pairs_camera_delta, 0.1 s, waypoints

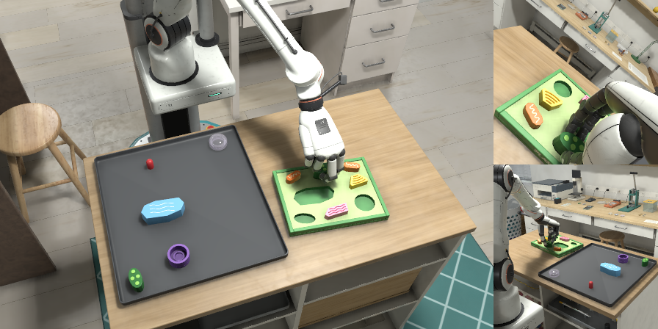R 219 8 1422, 0 62 79, 37 73 -57, 25, tips 21 43 177, 34 89 178, 8 90 178, -14 61 80, -31 60 72. Base. Camera 2040, 0 -62 -79

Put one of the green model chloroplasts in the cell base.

position x=+0 y=+5 z=+5 rotation rx=-0.4 ry=-0.2 rz=+0.3 grip=-15 thumb thumb_x=+1 thumb_y=+9 thumb_z=-2 index index_x=-1 index_y=-5 index_z=-1 middle middle_x=+1 middle_y=-4 middle_z=-1 ring ring_x=+0 ring_y=+0 ring_z=+0 little little_x=+1 little_y=+0 little_z=+0 | base forward=+0 left=+0 turn_left=+0.0
